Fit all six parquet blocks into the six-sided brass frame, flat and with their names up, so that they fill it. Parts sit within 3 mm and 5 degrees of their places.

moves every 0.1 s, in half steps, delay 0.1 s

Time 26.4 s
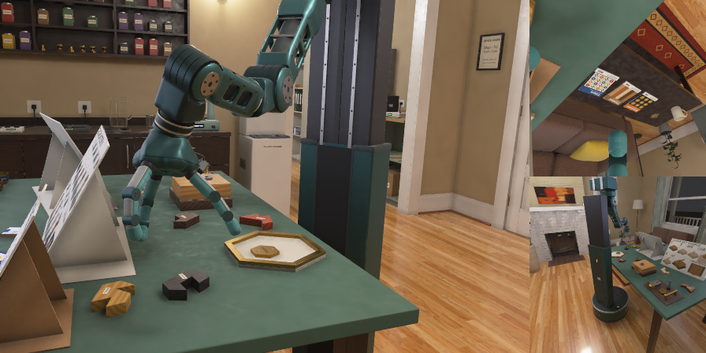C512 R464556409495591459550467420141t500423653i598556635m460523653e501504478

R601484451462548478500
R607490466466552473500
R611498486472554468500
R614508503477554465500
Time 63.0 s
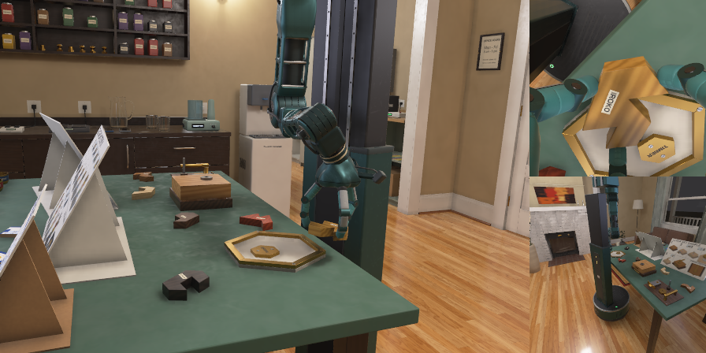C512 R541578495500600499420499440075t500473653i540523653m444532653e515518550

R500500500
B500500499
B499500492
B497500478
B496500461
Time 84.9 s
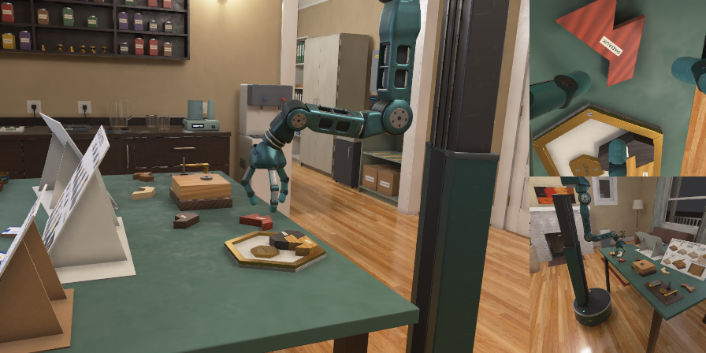C512 R502578545500600500597500476086t500465653i550529653m448530653e584520554

R497500510
hold
R500500500
hold
Rt500508500i491495500m509495500
Ri487492500m513493501
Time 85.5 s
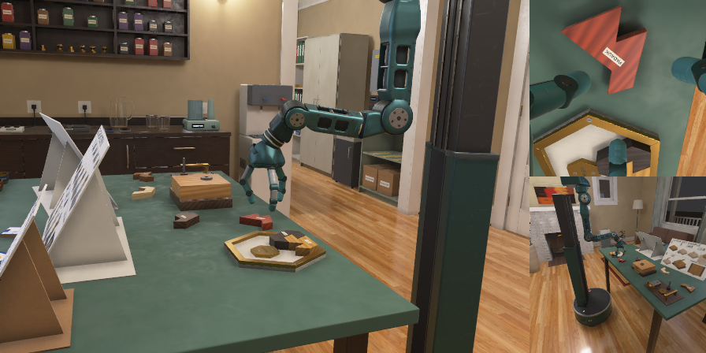C512 R502578547500600500598500478086t500465653i550529653m448530653e584520554

Rm512493501
Rm510494501
Rm510494500
Rm510494500
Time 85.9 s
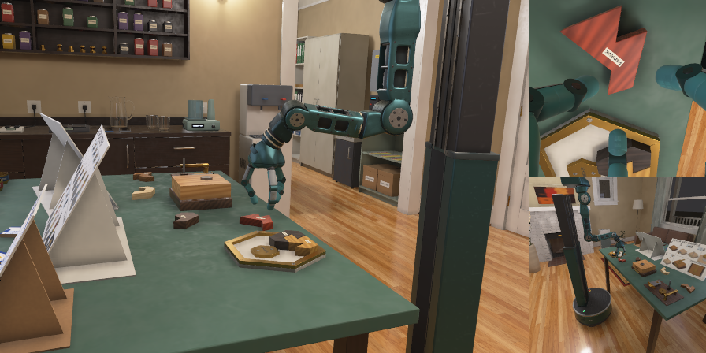C512 R502578547500600500598500478061t500473653i538522653m461523654e584520554

Rm510494499
Rm510494499
Rm508495499
hold
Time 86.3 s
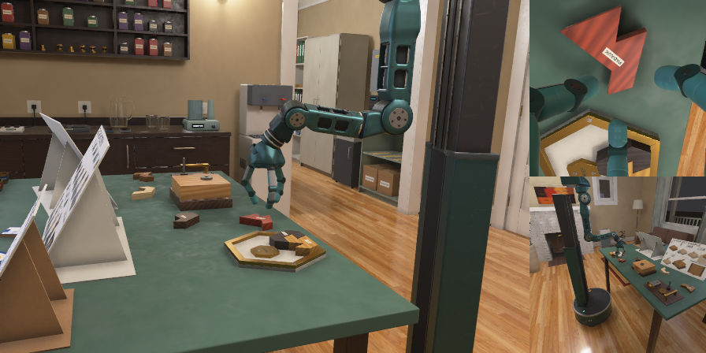C512 R502578547500600500598500478050t500473653i537522653m475515653e584520554

hold
hold
R502514493
R504528485
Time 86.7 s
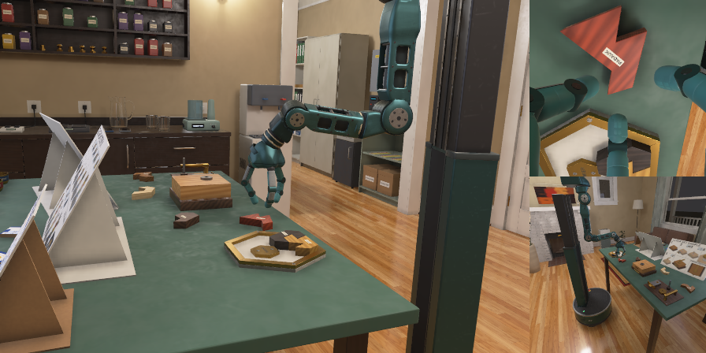C512 R502578547500600500598500478047t500473653i537522653m478513653e584520554

R506542481
R504546485
R503546490
R500536497500500500500
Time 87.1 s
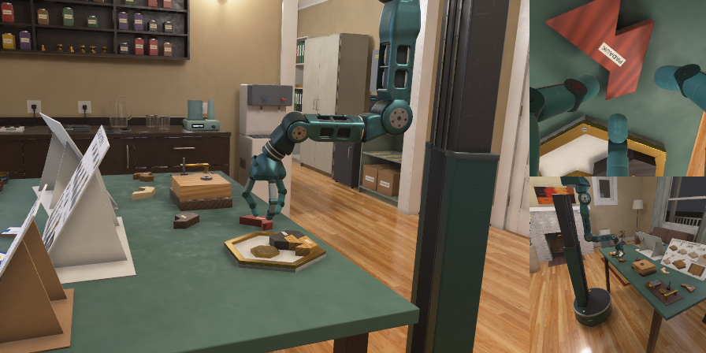C512 R503587543500600500598500478047t500473653i537522653m478513653e584520554

R500526500
R500518500
hold
R500502500
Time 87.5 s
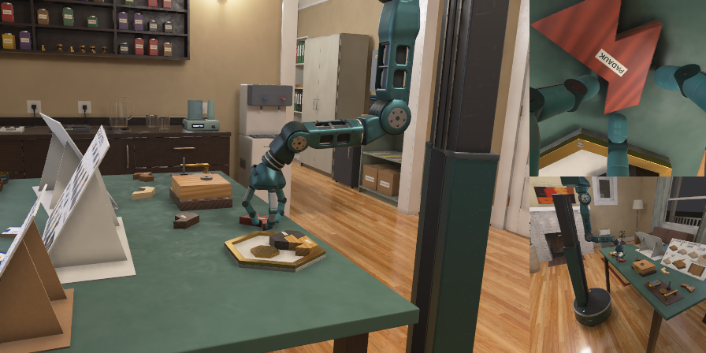C512 R503592543500600500598500478047t500473653i537522653m478513653e583520554

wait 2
Rt500505501i494496500m504498501
hold
Rt500506501i494496500
Rt500507499i494496500m505497499
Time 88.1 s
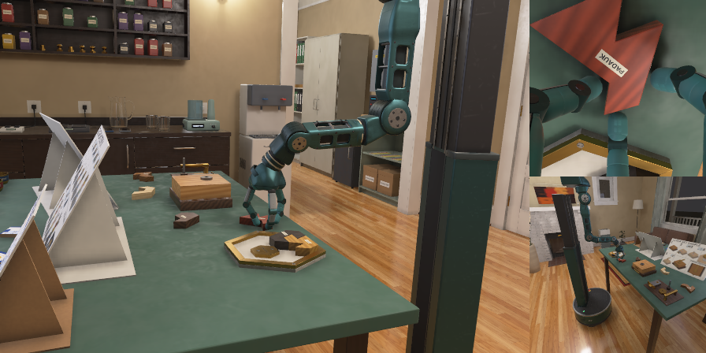C512 R503592543500600500598500478038t500477654i532519653m481511654e583520554

Rm505497499
hold
Rt500504499i496498499
Rt500506498i494497498m503498499
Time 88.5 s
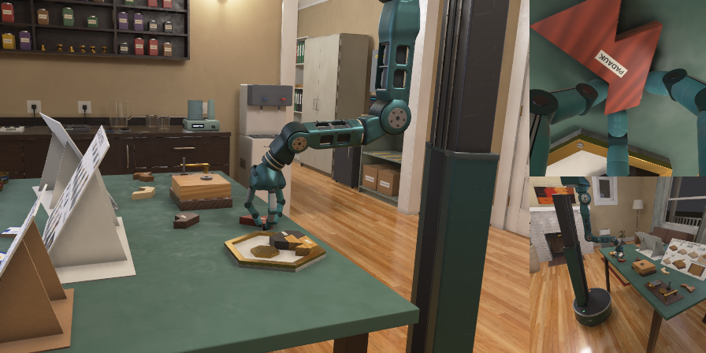C512 R503592543500600500598500478030t500482653i529517653m485509653e583520554

Rt500508497i493496497m504498498
Rt500509497i492495498m505497498
Rt500509496i492495497m506496497
Rt500509496m507496497
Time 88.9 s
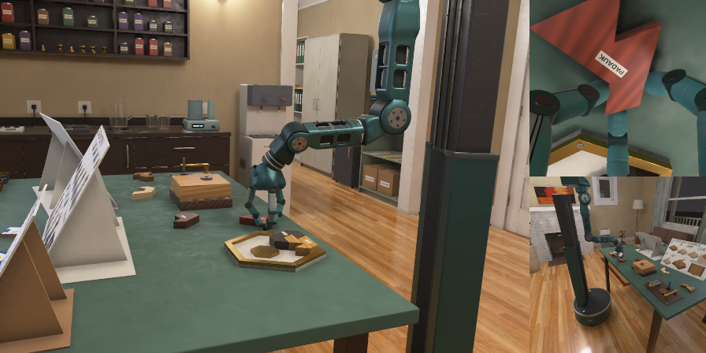C512 R503592543500600500598500478028t500484653i528516653m485509653e583520554

R500498500
R500484500
R500468500
R500448497500502500500
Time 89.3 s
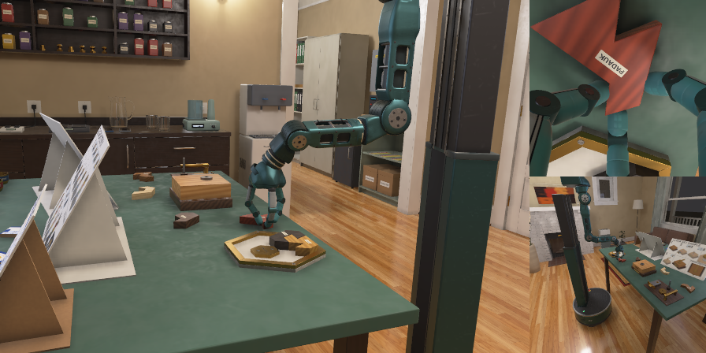C512 R503590543500600500598500478027t500484653i528516653m485508653e583520554

R502438489500504500500
R506448461500514500500
R509468431500526500500
R511486407500534500500
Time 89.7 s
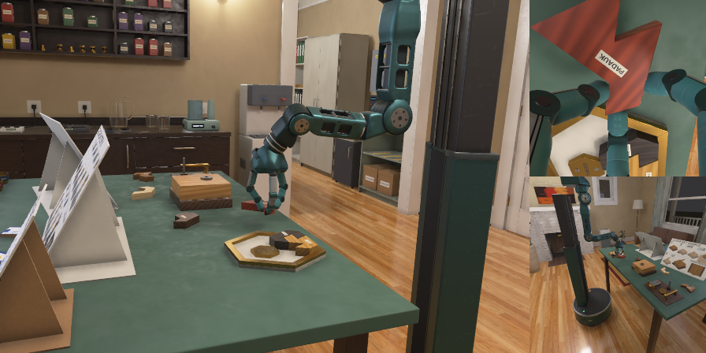C512 R504579538500600500596500471027t500484653i528516653m485508653e584520554

R513494399500538500500
R513498396500540500500
R514500398500540500500
R514500398499538498500
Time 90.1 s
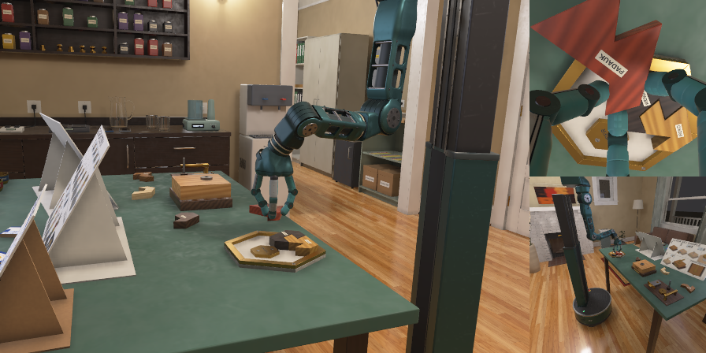C512 R506578518499600500585501447027t500484653i528516653m485508653e576520550

R514500398499538498500
R514498398499538498500
R514498401500538500500
R513500406500536500500
